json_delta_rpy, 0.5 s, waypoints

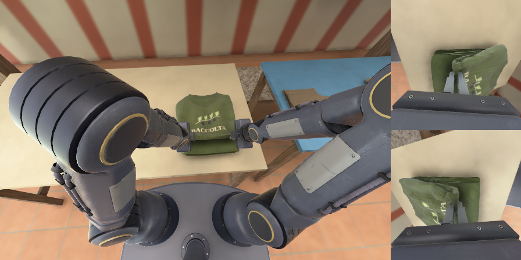R 381 -164 122, 41 20 -89, -90 -7 -43, 7. L 366 36 123, 43 -13 -89, 90 7 43, 8. Base. Camera 40 0 732, 52 0 -86, 1 -100 0

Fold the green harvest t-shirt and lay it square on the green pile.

{"right": {"position": {"x": -7.6, "y": -1.8, "z": -7.8}, "rotation": {"roll": -3.3, "pitch": 0.1, "yaw": -1.5}, "grip": 0.04}, "left": {"position": {"x": -8.8, "y": 0.2, "z": -8.8}, "rotation": {"roll": 3.2, "pitch": 0.8, "yaw": 1.1}, "grip": 0.05}}
